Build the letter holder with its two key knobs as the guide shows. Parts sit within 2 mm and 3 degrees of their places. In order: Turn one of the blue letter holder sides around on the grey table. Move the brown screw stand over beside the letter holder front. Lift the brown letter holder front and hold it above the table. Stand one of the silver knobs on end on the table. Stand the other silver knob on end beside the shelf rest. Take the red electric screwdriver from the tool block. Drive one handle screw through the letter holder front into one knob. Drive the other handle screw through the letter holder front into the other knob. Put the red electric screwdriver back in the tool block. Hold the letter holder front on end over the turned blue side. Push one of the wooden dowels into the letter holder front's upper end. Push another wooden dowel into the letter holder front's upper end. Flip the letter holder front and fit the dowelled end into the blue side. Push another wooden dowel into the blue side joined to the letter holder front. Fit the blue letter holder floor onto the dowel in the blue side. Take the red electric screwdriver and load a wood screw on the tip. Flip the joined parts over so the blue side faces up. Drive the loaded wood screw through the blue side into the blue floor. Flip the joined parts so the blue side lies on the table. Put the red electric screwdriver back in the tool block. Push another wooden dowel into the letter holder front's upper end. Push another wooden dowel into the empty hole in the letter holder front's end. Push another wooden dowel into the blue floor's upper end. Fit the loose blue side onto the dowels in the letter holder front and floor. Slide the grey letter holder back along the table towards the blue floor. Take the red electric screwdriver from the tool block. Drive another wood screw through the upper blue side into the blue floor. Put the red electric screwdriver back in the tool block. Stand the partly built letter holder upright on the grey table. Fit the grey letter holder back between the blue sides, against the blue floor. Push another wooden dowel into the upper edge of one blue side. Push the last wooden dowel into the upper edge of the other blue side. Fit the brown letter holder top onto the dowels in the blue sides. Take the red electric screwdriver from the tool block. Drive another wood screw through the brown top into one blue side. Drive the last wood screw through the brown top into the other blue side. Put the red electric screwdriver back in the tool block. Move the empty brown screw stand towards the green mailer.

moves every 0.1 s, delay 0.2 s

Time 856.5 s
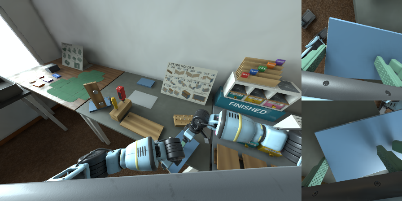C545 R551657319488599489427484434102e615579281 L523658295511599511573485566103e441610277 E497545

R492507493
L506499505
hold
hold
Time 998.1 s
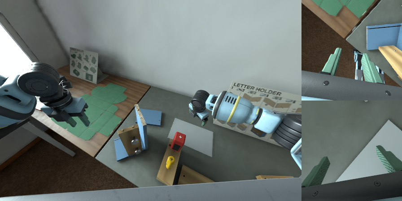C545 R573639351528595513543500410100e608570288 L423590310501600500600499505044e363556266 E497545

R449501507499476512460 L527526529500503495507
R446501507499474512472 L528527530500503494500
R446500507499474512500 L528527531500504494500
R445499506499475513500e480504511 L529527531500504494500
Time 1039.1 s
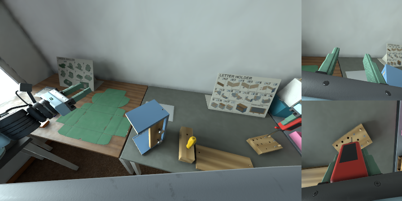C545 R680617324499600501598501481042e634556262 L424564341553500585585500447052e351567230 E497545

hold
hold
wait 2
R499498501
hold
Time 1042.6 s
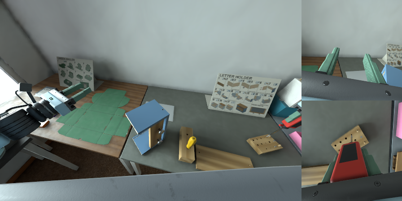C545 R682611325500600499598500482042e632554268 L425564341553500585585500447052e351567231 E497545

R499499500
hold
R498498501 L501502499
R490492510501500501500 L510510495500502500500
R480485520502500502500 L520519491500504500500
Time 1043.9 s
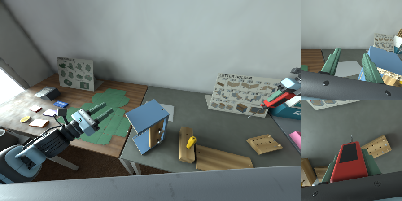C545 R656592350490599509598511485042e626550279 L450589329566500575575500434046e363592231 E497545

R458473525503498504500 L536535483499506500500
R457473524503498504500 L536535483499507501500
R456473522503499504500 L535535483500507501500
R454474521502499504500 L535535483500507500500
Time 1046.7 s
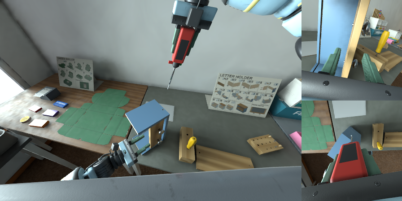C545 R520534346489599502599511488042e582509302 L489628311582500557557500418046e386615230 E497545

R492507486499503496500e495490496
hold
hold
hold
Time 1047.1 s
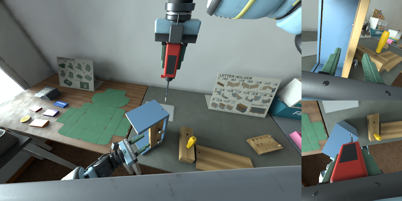C545 R513541335500600499598500482042e578506301 L489628311582500557557500418046e386615230 E497545

hold
hold
L511501507
L522502514500500501500
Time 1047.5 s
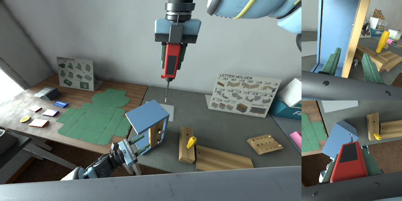C545 R513541335500600499598500482042e578506301 L489628311582500557557500418046e386615230 E497545

L528501518
R500499500 L528501519
L526500517
L521500514
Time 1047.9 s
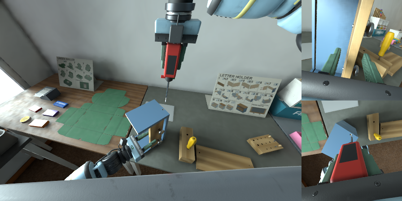C545 R513541335500600499598500482042e578506301 L500628318582501557557501418046e394618239 E497545

L512500508
L504500503
hold
hold
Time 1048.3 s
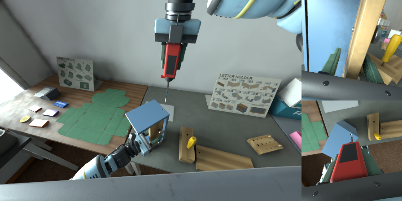C545 R513541335500600499598500482042e578506301 L506628322583501557557500417046e399620244 E497545

L500500500500500500460
L500500500500500500460
L500500500501500500460
L500500500501500500472
hold
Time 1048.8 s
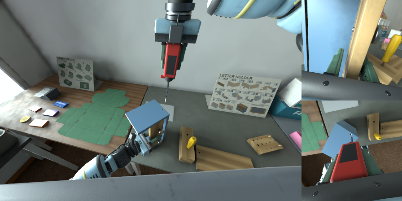C545 R513541335500600499598500482042e578506301 L506628322582501557557501418020e400620244 E497545

L500500499500501500500
hold
hold
R497507497
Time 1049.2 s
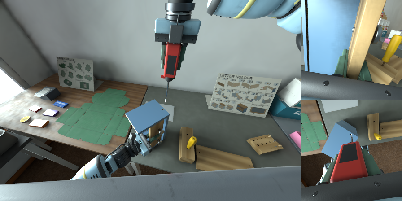C545 R513541335500600499598500482042e578506301 L506628322582501557557501418016e400620244 E497545

R495516495
R496519496
R498516498
R500509499
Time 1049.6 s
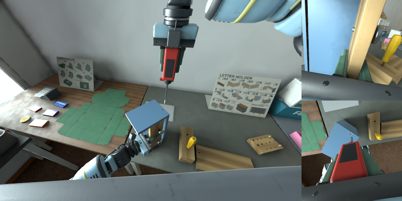C545 R512544334500600499598500482042e579507302 L506628322583501556556501417016e400620244 E497545

hold
hold
hold
hold
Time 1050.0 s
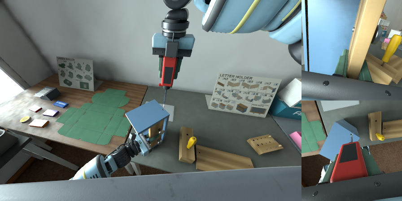C545 R511549333500600499598500482042e579509302 L506628322583501556556501417016e400620244 E497545

hold
R500499499
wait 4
L500500500
R501501500
R501503500
R500505500
R500505500
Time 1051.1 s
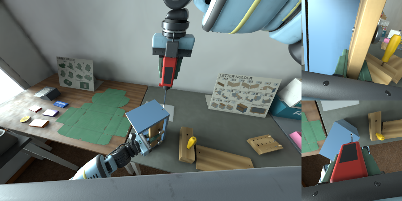C545 R511550333500600499598500482042e580510303 L506628322583501556556501417016e399620245 E497545

R500505500
R500504500
R500504499
R500504499
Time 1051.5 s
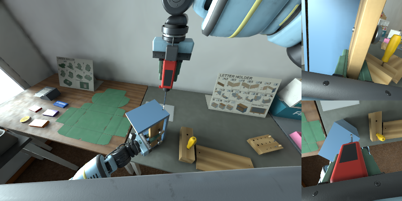C545 R511552333500600499598500482042e580511303 L506628322583501556556501417016e399620245 E497545

R500505500
R500505500
R500505500
R500505500
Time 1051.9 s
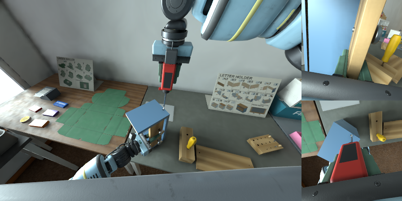C545 R511554333500600499598500482042e581512303 L506628322583501556556501417016e399620245 E497545

R500505500e501499499
R501505500
R500504500
R500499500
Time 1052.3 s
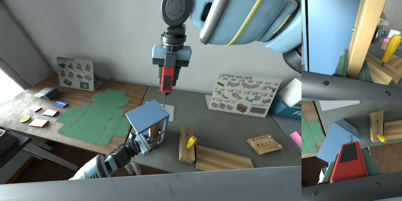C545 R511557334500600499598500482042e581512303 L506628322583501556556501417016e400620245 E497545

hold
hold
hold
hold
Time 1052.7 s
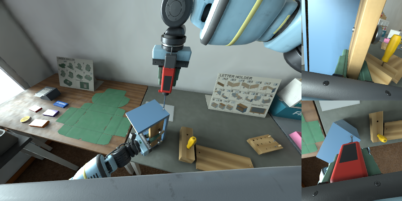C545 R511557334500600499598500482042e581512304 L506628322583501556556501417016e400620245 E497545

hold
hold
R501501499
R502504499
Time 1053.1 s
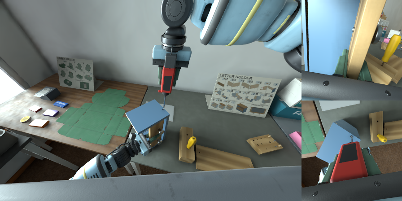C545 R511557334500600499598500482042e581512304 L506628322583501556556501417016e399620245 E497545

R502507499
R501509499
R501510500
R501511500
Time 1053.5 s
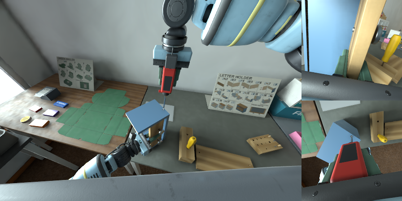C545 R512557334499600500598501482042e582513304 L506629323583501556556501417016e400620245 E497545

hold
hold
hold
hold
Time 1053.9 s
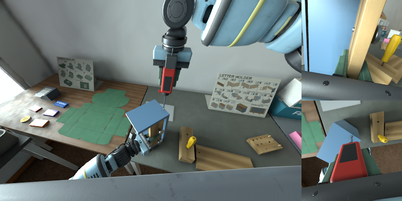C545 R512557334499600501598501482042e582513304 L506629323583501556556501417016e400620245 E497545

hold
R501510499
R501510499
hold
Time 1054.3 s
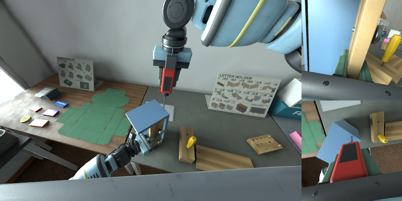C545 R512558334499600501598501482042e582513304 L506629323583501556556501417016e400620245 E497545

R501510500
R501510500
hold
hold
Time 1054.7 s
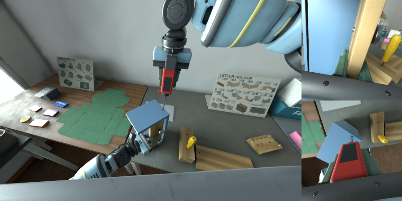C545 R512558334499600501598501482042e582513304 L506629323583501556556501417016e400620245 E497545

hold
hold
hold
hold
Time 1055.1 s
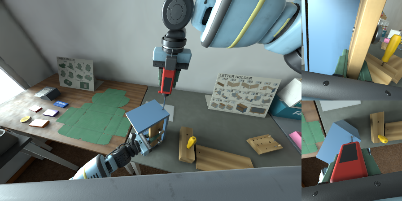C545 R512558334499600500598501482042e582513304 L506629322583501556556501417016e400620245 E497545

hold
R501509499
R501510499
R501511499
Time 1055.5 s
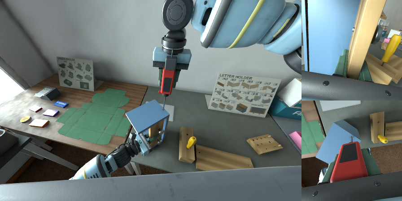C545 R512559334499600500598501482042e582513304 L506629322583501556556501417016e400620245 E497545

hold
R501511500
hold
R501511500
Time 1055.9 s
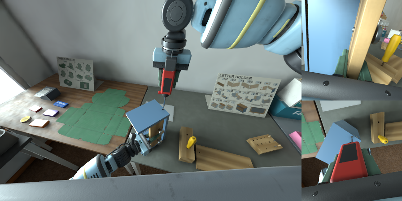C545 R512559334499600501598501482042e582514304 L506629323583501556556501417016e400620245 E497545

hold
hold
R501511499
hold
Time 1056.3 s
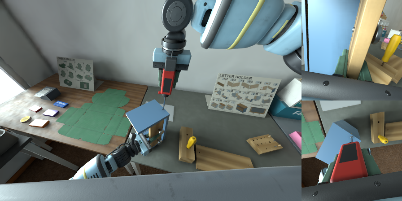C545 R512559334499600501598501482042e582514304 L506629323583501556556501417016e400620245 E497545

R502511500
R502511500
R501511500
hold
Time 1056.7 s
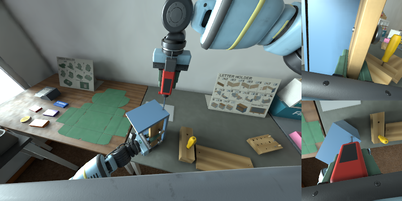C545 R512560334499600501598501483042e583514304 L506629323583501556556501417016e400620245 E497545

R501511500
hold
R501512500
hold
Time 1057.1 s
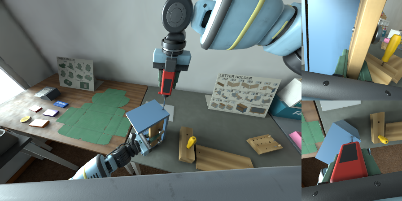C545 R512560334499600501598501483042e582514304 L506629323583501556556501417016e400620245 E497545

hold
hold
hold
hold
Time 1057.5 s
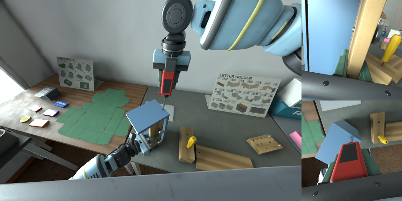C545 R512560334499600501598501483042e582514304 L506629323583501556556501417016e399620245 E497545

R501511499
hold
R501511500
R501512500
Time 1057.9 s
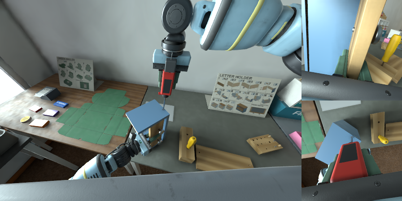C545 R512560334499600501598501483042e582514304 L506629323583501556556501417016e399619245 E497545

hold
hold
hold
hold
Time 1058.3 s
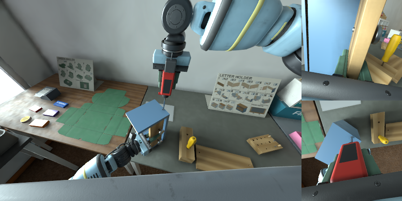C545 R512560334499600501598501483042e582514304 L506629323583501556556501417016e399619245 E497545

hold
R502512500
hold
hold
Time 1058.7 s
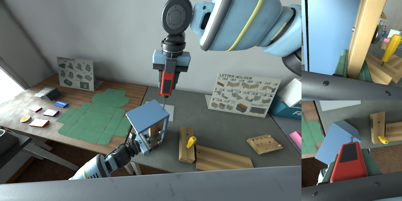C545 R512561334499600501599501483042e582514304 L506629323583501556556501417016e399619245 E497545

hold
hold
R501512499
hold
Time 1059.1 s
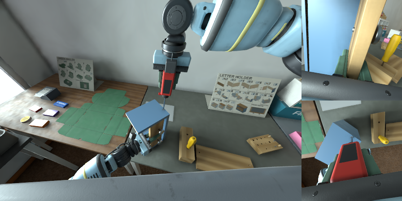C545 R512561334499600501599501483042e583515304 L506629323583501556556501417016e399619245 E497545

hold
hold
R501512500
hold
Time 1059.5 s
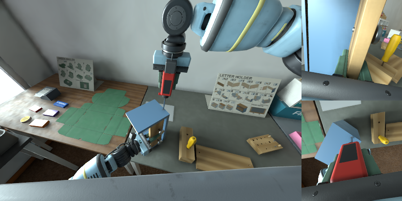C545 R512561334499600501599501483042e583515304 L506629323583501556556501417016e399619245 E497545

hold
hold
hold
R501512500
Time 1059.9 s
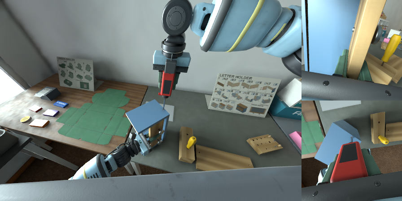C545 R512561334499600501599501483042e583515304 L506629323583501556556501417016e399619245 E497545

hold
hold
hold
R501499500
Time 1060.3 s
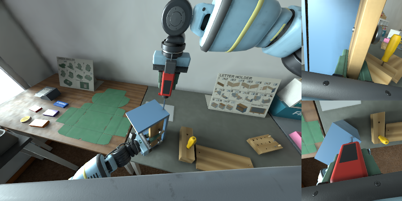C545 R512561334499600501599501483042e582515304 L506629323583501556556501417016e399619245 E497545

R503489500498501499500
R513489500
R525497499
R539505499
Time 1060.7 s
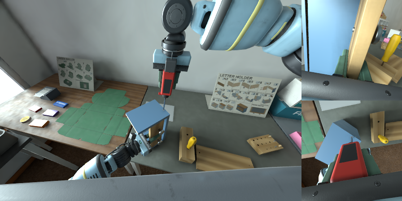C545 R512559333500600499598500482042e582514304 L506628322583501556556501417016e399619245 E497545

R549506499499501500500e540507484
R553504499e541506480
R552502499499501499500
R548510499
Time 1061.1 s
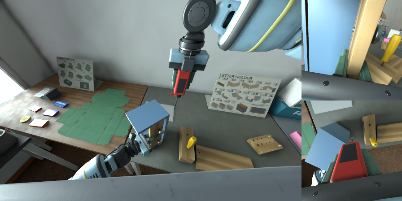C545 R528560333500600499598500482042e595516299 L506628322583501556556501417016e399619245 E497545

R541523499
R527537499
R514547499e514520494
R508552499e510521497
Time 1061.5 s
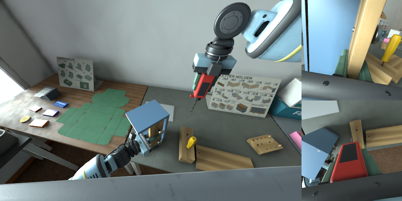C545 R548565332500600498598499481042e611522291 L506628322583501556556501417016e399619245 E497545

R508552499e508521498
R508552499499501500500e506522499
R507550499e505520499
R506542499e504517499
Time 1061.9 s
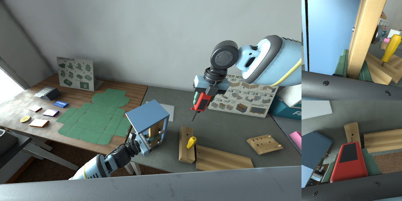C545 R553587332501600498598499481042e616531289 L506628322583501556556501417016e399619245 E497545

R505532499e502513500
R502516499
R500505499
hold
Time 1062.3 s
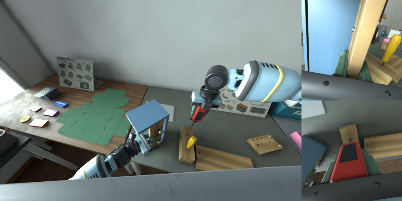C545 R556605331501600497598499480042e617539289 L506628322583501556556501417016e399619245 E497545

hold
hold
R495503493501500501500
R491508486
R492512487501499500500
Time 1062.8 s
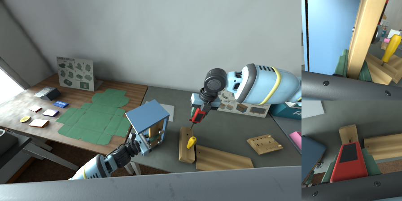C545 R556607331501600497598499480042e617539289 L506628322583501556556501417016e399619245 E497545

R495513492
R497514497500500501500
R499512499
R501507499
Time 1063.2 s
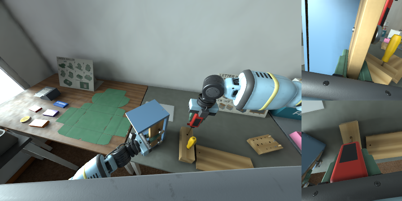C545 R553613327500600499598500481042e617542289 L506628322583501556556501417016e399619245 E497545

R500501500
hold
hold
R500509500
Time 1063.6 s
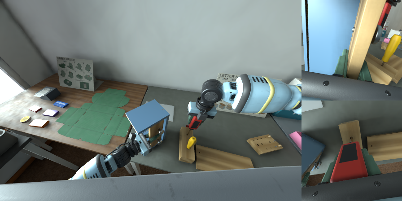C545 R553615326499600499598500480042e617543289 L506628322583501556556501417016e399619245 E497545

R500520499500500499500
R501525498
R501523499e497507503
R501519499
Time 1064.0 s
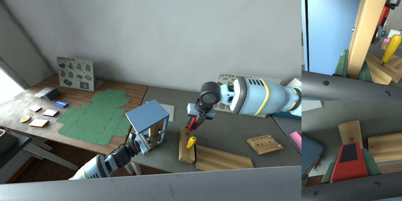C545 R553620326500600499598500481042e617545289 L506628322583501556556501417016e399620245 E497545

R501512500
R500506500
hold
R501499499
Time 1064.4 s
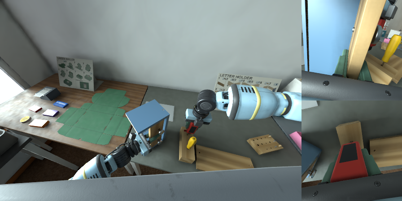C545 R553628326500600499598500480042e616548290 L506628322583500556556501417016e399620245 E497545

hold
hold
R500499499500500499520
hold
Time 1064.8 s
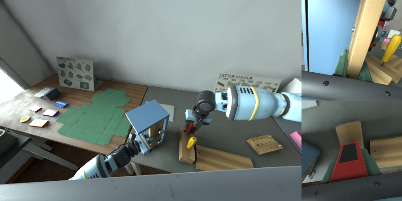C545 R553629326500600499598500480042e616549290 L506628322583500556556501417016e399620245 E497545

R500500500
hold
hold
hold
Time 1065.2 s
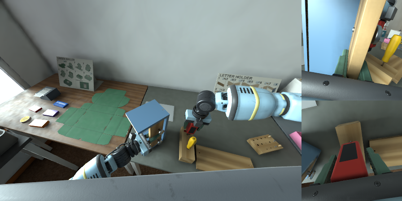C545 R553629326501600499598499480062e616548290 L506628322583500556556501417016e399620245 E497545

R500487500 L500489500
R500473500 L500476500500501501500
R500463500 L500462505499503506500
R500462499 L499457509499504512500e474459555
